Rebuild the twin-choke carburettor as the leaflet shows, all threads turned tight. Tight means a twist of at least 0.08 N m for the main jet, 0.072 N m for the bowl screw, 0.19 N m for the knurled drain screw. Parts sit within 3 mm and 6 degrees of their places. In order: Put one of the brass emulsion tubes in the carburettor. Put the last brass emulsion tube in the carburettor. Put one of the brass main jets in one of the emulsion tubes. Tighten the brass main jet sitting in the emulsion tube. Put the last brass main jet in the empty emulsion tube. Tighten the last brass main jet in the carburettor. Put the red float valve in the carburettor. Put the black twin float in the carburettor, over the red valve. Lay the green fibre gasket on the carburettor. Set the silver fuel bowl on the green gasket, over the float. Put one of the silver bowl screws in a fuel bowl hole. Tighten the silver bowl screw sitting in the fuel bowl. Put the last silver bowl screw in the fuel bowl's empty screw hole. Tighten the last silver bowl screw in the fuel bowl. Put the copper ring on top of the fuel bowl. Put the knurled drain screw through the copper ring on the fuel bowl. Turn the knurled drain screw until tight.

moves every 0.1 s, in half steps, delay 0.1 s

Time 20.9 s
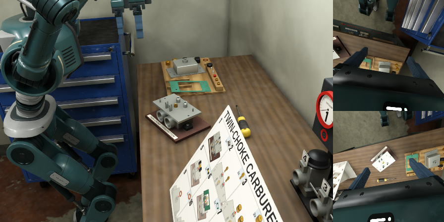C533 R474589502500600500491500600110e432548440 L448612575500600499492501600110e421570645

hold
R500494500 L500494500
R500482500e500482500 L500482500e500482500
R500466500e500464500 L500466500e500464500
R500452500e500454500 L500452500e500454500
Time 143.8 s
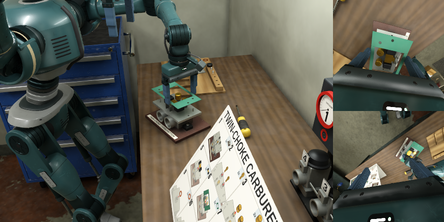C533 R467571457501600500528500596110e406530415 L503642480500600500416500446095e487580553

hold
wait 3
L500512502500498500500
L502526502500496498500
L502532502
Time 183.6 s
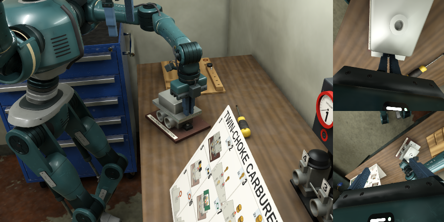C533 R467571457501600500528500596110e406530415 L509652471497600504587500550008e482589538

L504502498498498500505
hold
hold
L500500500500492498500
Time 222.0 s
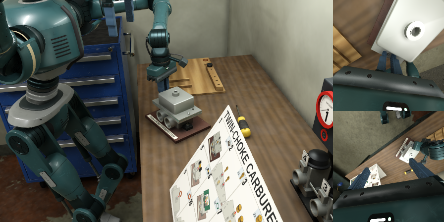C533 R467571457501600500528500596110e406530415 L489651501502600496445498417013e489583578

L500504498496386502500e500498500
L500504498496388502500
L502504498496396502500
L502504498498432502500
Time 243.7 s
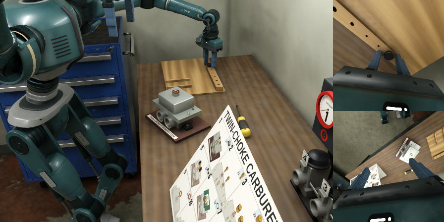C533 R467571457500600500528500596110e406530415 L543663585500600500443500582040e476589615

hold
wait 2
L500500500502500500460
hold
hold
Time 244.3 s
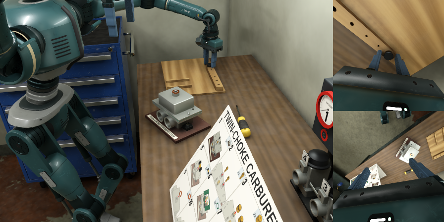C533 R467571457501600500528500596110e406530415 L543662585500600500443500582033e476589614

hold
hold
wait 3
L500472500
L498442496500498500500
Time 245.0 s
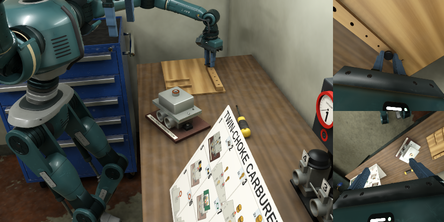C533 R467571457501600500528500596110e406530415 L543662585500600500443500582024e476589614

L492420475498490500500
L481418453500480500500
L470438432500472500500
L463458415500464500500
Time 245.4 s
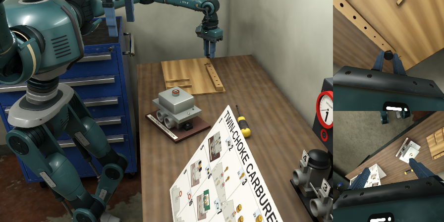C533 R467571457500600500528500596110e406530415 L541648580500600500438500578024e475583616

L462472407500462500500
L460476405500462500500e516480473
L458476401500462500500e518478467
L458476401500462500500e521480461
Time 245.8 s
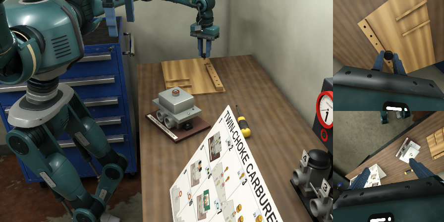C533 R467571457500600500528500596110e406530415 L533640561500600500419500559024e477580612

L458476399500464500500e521484457
L458478401500466500500e521482451
L458476399498466500500
L458476399498464500500
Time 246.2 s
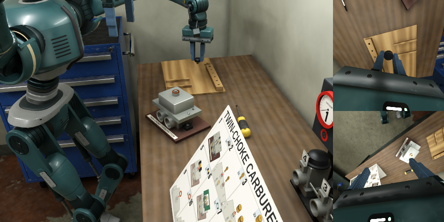C533 R467571457500600500528500596110e406530415 L523635540500600501407500536024e481576603

L458476399500466500500
L458476401500466498500
L458476399500466498500
L456476399498466500500e509478420
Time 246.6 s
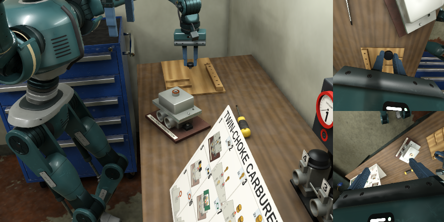C533 R467571457500600500528500596110e406530415 L514630519500600501401500511024e486572589

L458476399498464500500e503474416
L460476403500466498500
L460482407500468498500
L465494420498472500500
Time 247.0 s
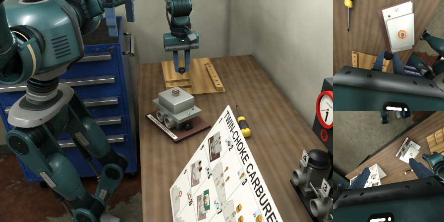C533 R467571457500600500528500596110e406530415 L505625498500600501401500486024e487567571

L479512449498482500500
L490524475500492500500
L496520494
hold
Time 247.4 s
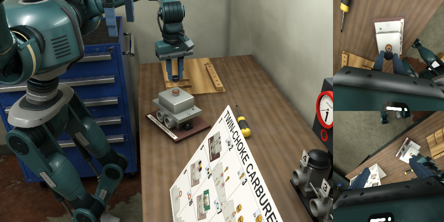C533 R467571457501600500528500596110e406530415 L499628485500600500404500472024e486568560

hold
hold
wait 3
L502518502
L502534504
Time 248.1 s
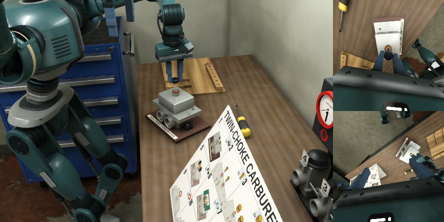C533 R467571457501600500528500596110e406530415 L499628486500600500404500472024e486568560

L500536502
L500526500
L500522500
L500520500
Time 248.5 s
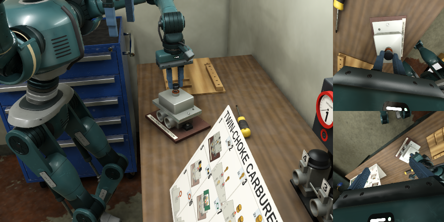C533 R467571457500600500528500596110e406530415 L499634486500600500404500472024e487571560

hold
hold
hold
L500506500500542500500
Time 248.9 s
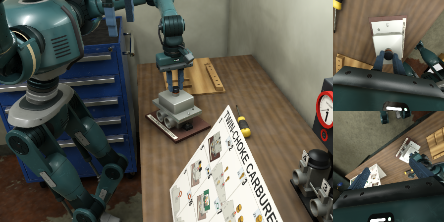C533 R467571457501600500528500596110e406530415 L499636486500600500404500472024e487572560

L500506500500586500500
L500506500500604502500
L500506500500604502500
L500506500500606502500
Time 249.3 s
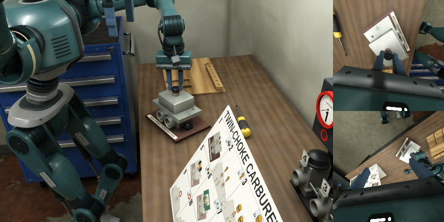C533 R467571457501600500528500596110e406530415 L499636486500600500404500529024e487574560

L502506500502606502500e500504498
L502506500502606502500
L502506500502606502500
L502506500502608502500
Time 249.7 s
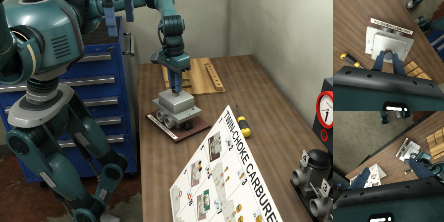C533 R467571457501600500528500596110e406531415 L499636486500600500452500587024e488575561

L502506500502606502500
L502506500502606502500
L502506500502606502500
L502506500502606500500
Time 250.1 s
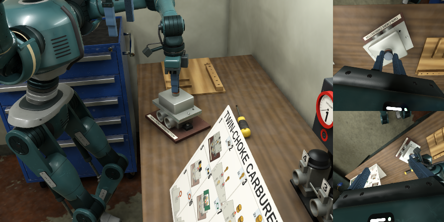C533 R467571457501600500528500596110e406530415 L499636486500600500527500596024e488577561

L502506500500606500500
L500506500502604502500
L500506500502600502500
L500506500500564500500
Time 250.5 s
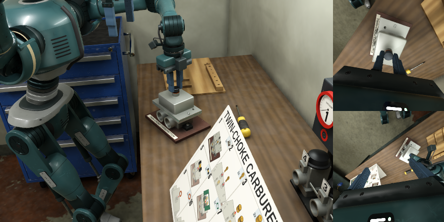C533 R467571457501600500528500596110e406530415 L499636486500600500586500552024e488579561

L500506500500526500500
hold
hold
L500506500500500500510
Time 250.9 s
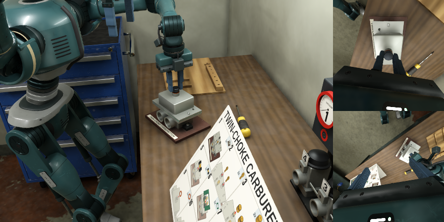C533 R467571457501600500528500596110e406530415 L499636486500600500594500534024e488579561

L500506500500500500507
hold
hold
L500498500500494500500
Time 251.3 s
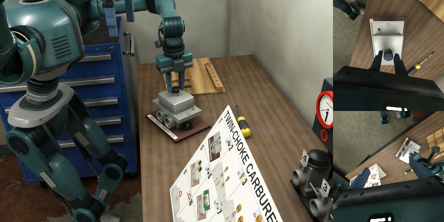C533 R467571457500600500528500596110e406531415 L499637486500600500594500534031e488580561

L500498500500456500500e498488500
L500500498500416500500
L500500498500396498500
L500500500500392498500
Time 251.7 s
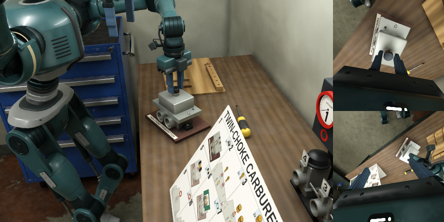C533 R467571457501600500528500596110e406531415 L499637486500600500573500569031e488578561

L500500500498392498500
L500500500498390500500
L500500502500392500500
L502500500500392498500
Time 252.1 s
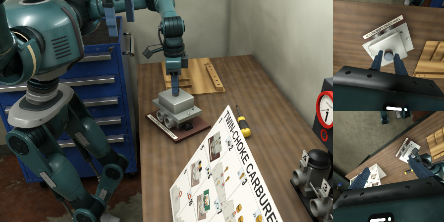C533 R467571457501600500528500596110e406531415 L499637486500600500501500600031e488577561

L500498500500390498500
L500498500498390498500e498484500
L500500500498392498500
L500500500498392498500
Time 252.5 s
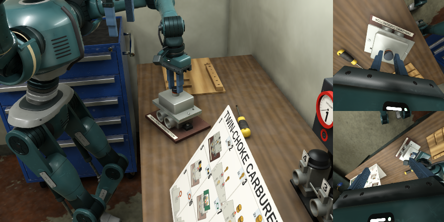C533 R467571457501600500528500596110e406531415 L499637486500600500429500570031e488575560

L500500500500390500500
L500500500500390500500
L500500500500392498500
L500500500498392498500
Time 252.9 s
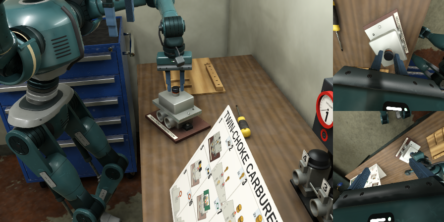C533 R467571457500600500528500596110e406531415 L499637486500600500400500498031e487573560

L500500500498390498500
L500500500500392500500e496482498
L500500500500392500500
L500500500500390498500
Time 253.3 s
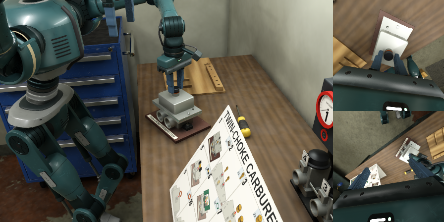C533 R467571457500600500528500596110e406530415 L499637486500600500432500426031e487571560

L500500500500392498500
L500500498498392498500
L500500500498394498500
L500498500500392498500
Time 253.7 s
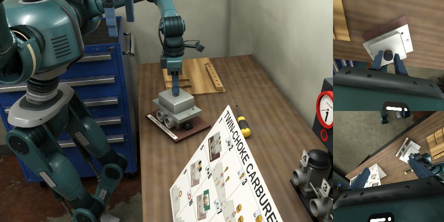C533 R467571457500600500528500596110e406530415 L499637486500600500515500401031e486567559

L500498500500392500500
L500500500498392500500e492480493
L500500500498392498500
L500500500500398498500
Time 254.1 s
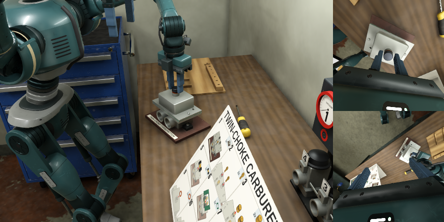C533 R467571457500600500528500596110e406530415 L499637486500600500575500434031e485565558

L500500500500436500500
L500500500500476500500
hold
L500500500500500500469
